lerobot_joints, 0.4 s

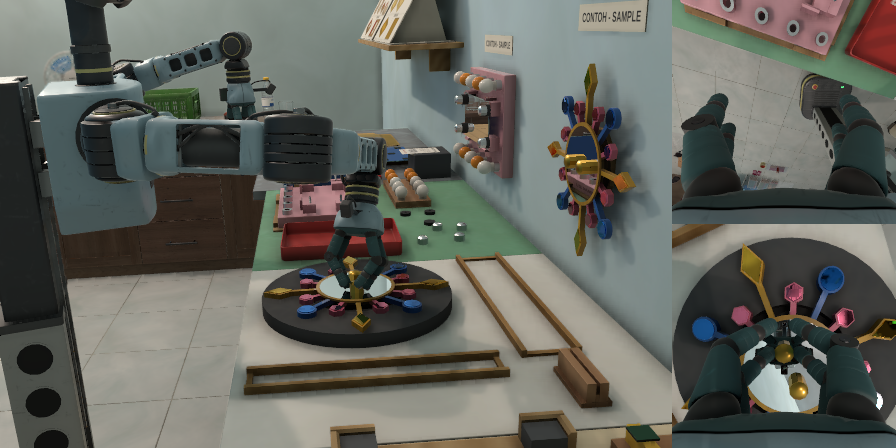R joints 91 42 -103 98 -89 102 94, 426 -241 62, -26 -33 -91, -78 62 0, 11, tips 19 -14 131, 19 13 131, -19 18 132, -19 -18 132. L joints 154 84 -136 113 102 -105 118, 382 395 227, 0 0 -100, 0 -100 0, 112, tips 19 66 131, 19 -66 131, -19 -66 131, -19 66 131. Torso joints 721. Base. Camera 53 -1240 488, 31 90 -29, 94 -34 -4
{"right_j1.pos": 90.9, "right_j2.pos": 42.1, "right_j3.pos": -103.2, "right_j4.pos": 98.1, "right_j5.pos": -89.3, "right_j6.pos": 102.2, "right_j7.pos": 94.3, "right_grip.pos": 10, "right_thumb_x.pos": 18.6, "right_thumb_y.pos": -14.2, "right_thumb_z.pos": 131.0, "right_index_x.pos": 18.6, "right_index_y.pos": 13.4, "right_index_z.pos": 130.6, "right_middle_x.pos": -18.6, "right_middle_y.pos": 17.9, "right_middle_z.pos": 132.0, "right_ring_x.pos": -18.6, "right_ring_y.pos": -17.8, "right_ring_z.pos": 131.6, "left_j1.pos": 154.2, "left_j2.pos": 84.5, "left_j3.pos": -135.8, "left_j4.pos": 113.2, "left_j5.pos": 102.1, "left_j6.pos": -104.7, "left_j7.pos": 117.9, "left_grip.pos": 100, "left_thumb_x.pos": 18.6, "left_thumb_y.pos": 66.1, "left_thumb_z.pos": 131.0, "left_index_x.pos": 18.6, "left_index_y.pos": -66.1, "left_index_z.pos": 131.0, "left_middle_x.pos": -18.6, "left_middle_y.pos": -66.1, "left_middle_z.pos": 131.0, "left_ring_x.pos": -18.6, "left_ring_y.pos": 66.1, "left_ring_z.pos": 131.0, "t1.pos": 720.5, "forward.pos": 0.0, "left.pos": 0.0, "turn_left.pos": 0.0}

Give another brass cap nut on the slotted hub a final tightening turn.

{"right_j1.pos": 89.5, "right_j2.pos": 42.6, "right_j3.pos": -101.5, "right_j4.pos": 94.3, "right_j5.pos": -84.5, "right_j6.pos": 102.3, "right_j7.pos": 106.0, "right_grip.pos": 12, "right_thumb_x.pos": 18.6, "right_thumb_y.pos": -14.6, "right_thumb_z.pos": 131.1, "right_index_x.pos": 18.6, "right_index_y.pos": 15.1, "right_index_z.pos": 131.2, "right_middle_x.pos": -18.6, "right_middle_y.pos": 11.5, "right_middle_z.pos": 130.3, "right_ring_x.pos": -18.6, "right_ring_y.pos": -12.5, "right_ring_z.pos": 130.8, "left_j1.pos": 154.2, "left_j2.pos": 84.5, "left_j3.pos": -135.8, "left_j4.pos": 113.2, "left_j5.pos": 102.1, "left_j6.pos": -104.7, "left_j7.pos": 117.9, "left_grip.pos": 100, "left_thumb_x.pos": 18.6, "left_thumb_y.pos": 66.1, "left_thumb_z.pos": 131.0, "left_index_x.pos": 18.6, "left_index_y.pos": -66.1, "left_index_z.pos": 131.0, "left_middle_x.pos": -18.6, "left_middle_y.pos": -66.1, "left_middle_z.pos": 131.0, "left_ring_x.pos": -18.6, "left_ring_y.pos": 66.1, "left_ring_z.pos": 131.0, "t1.pos": 720.5, "forward.pos": 0.0, "left.pos": 0.0, "turn_left.pos": 0.0}
